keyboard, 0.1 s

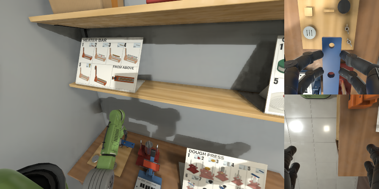R 610 634 -98, 0 100 0, 29 0 96, 126, tips 18 -74 147, 18 74 147, -18 74 147, -18 -74 147. L -155 657 446, -1 100 1, 31 -1 95, 28, tips 19 21 146, 18 -22 146, -18 -22 146, -18 22 146. Base. Camera 868, 0 49 87, 100 0 0

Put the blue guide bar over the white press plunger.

L> d19 r12 s4 x14
